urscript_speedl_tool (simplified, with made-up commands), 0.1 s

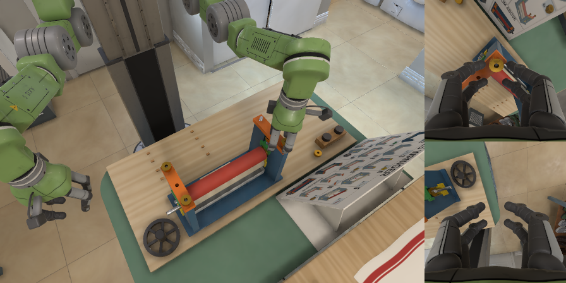R -323 537 196, 0 100 0, -94 1 -33, 33, tips 18 -25 147, 18 24 146, -18 24 147, -18 -24 146. L 162 567 376, -1 100 -1, -24 -1 -97, 36, tips 18 27 146, 18 -25 147, -18 -22 145, -18 22 145. Base. Camera 800, -2 83 55, 100 3 0

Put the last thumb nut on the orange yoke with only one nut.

right: speedl(in_tool([0.000, 0.000, 0.000, 0.00, 0.00, 0.00]), a=5)
right: rq_move(189)
right: set_thumb([0.000, 0.000, 0.000])
right: set_index([0.000, 0.000, 0.000])
right: set_middle([0.000, 0.000, 0.000])
right: set_ring([0.000, 0.000, 0.000])
left: speedl(in_tool([0.010, 0.003, -0.051, 0.00, 0.00, 0.00]), a=5)
left: rq_move(190)
left: set_thumb([0.000, 0.000, 0.000])
left: set_index([0.000, 0.000, 0.000])
left: set_middle([0.000, 0.000, 0.000])
left: set_ring([0.000, 0.009, -0.005])
set_base([0.000, 0.000, 0.00])
